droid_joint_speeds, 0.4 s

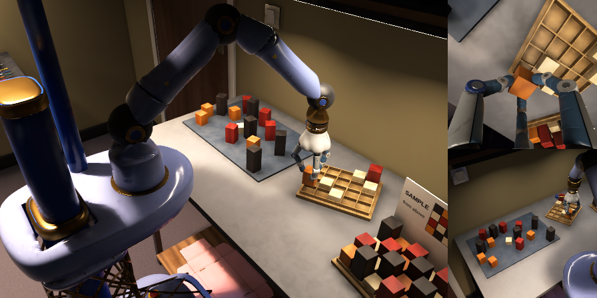R joints 12 44 -21 93 19 47 27, 514 -226 98, 0 -1 -100, 40 -92 1, 37, tips 0 -25 145, 24 12 146, -24 13 146. Torso joints 567. Base. Camera -239 -808 817, 49 67 -57, 80 -60 -2

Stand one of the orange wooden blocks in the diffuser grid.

[0.03, 0.08, 0.05, 0.03, 0.03, -0.14, -0.06, 0.84, 0.000, -0.003, -0.001, -0.003, 0.001, -0.002, 0.000, 0.000, 0.000, 0.000, 0.000, 0.000, 0.000]
